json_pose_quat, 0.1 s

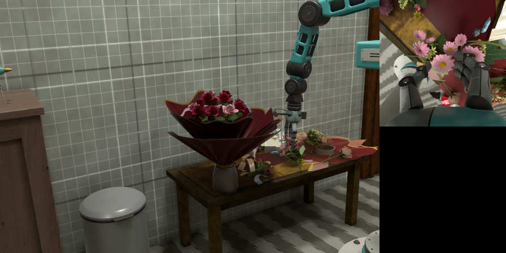R 469 139 120, 2 6 -100, 85 -53 -2, 43, tips 0 -29 122, 19 27 123, 0 29 124, -19 27 123. Camera -714 1235 604, 86 -43 -25, -46 -89 -6
{"arm": {"position": [0.469, 0.139, 0.120], "rotation": [0.024, -0.875, -0.483, -0.024], "gripper": 0.043, "thumb": [0.000, -0.029, 0.122], "index": [0.019, 0.027, 0.123], "middle": [0.000, 0.029, 0.124], "ring": [-0.019, 0.027, 0.123]}}

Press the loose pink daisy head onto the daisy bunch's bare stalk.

{"arm": {"gripper": 0.039, "thumb": [0.000, -0.027, 0.122], "middle": [0.000, 0.026, 0.123], "ring": [-0.019, 0.026, 0.123]}}
